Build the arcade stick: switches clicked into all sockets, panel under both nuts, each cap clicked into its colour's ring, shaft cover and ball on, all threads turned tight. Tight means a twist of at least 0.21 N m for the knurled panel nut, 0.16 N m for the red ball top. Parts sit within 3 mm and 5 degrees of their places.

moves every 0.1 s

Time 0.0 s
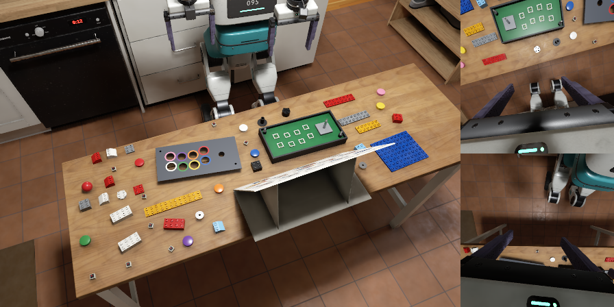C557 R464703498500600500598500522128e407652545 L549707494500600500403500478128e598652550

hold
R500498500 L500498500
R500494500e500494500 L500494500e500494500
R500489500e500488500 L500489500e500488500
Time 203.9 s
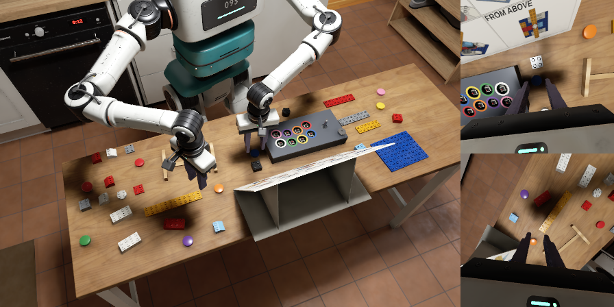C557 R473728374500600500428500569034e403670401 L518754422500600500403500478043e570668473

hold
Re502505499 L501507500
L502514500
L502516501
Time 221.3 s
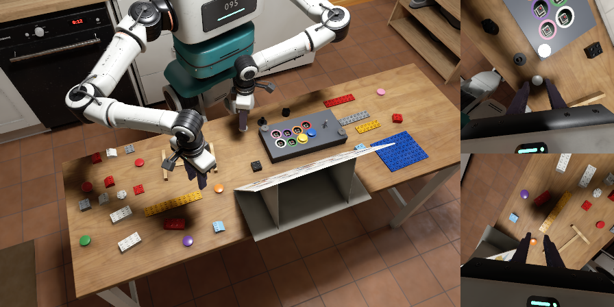C557 R473728374500600500428500569034e404672401 L509754450500600500488500401043e577668477

L505487498
L512474495500500500460
L526474490500500500460
L541481485501500500460
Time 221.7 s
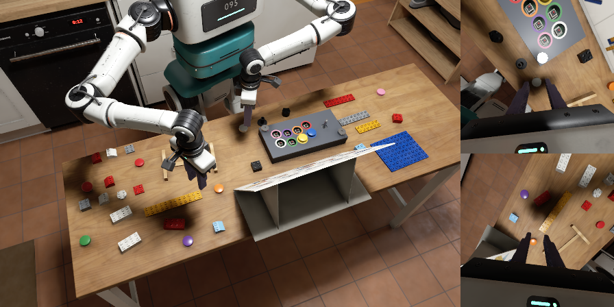C557 R473728374500600500428500570034e404672401 L515745448500600499488499401042e582662480

L551489481501500500460
L555495479500500500480
L557497479
L557497479
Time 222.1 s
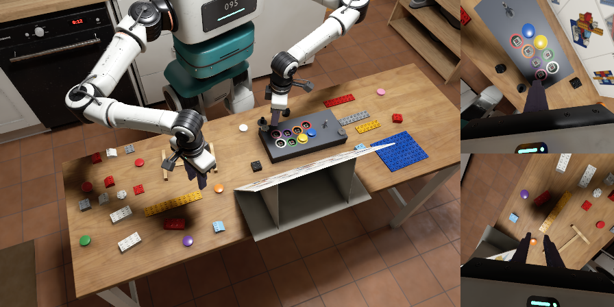C557 R473728374500600500428500570034e404672401 L539742439499600500488500401000e592660491

L554499480500500499500e511495514
L548503482
L534508487
L520513493
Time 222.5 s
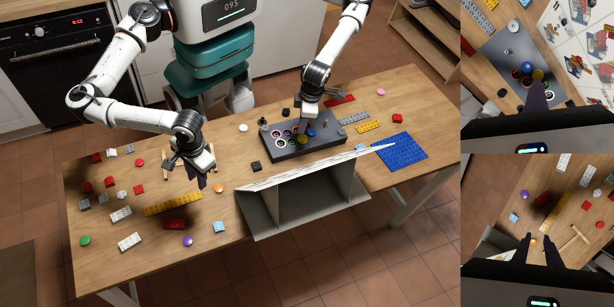C557 R473728374500600500428500570034e404672401 L558742432499600500488500401000e596660495

L509509497
hold
L500500500
hold
L500501500
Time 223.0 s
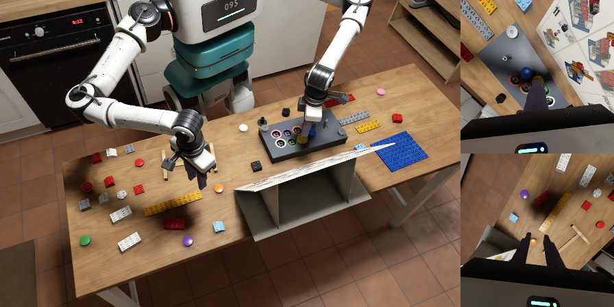C557 R473728374500600500428500569034e404672401 L562745431500600500488500401000e596661495

L499504500
L499507500
L499507500
L500506500
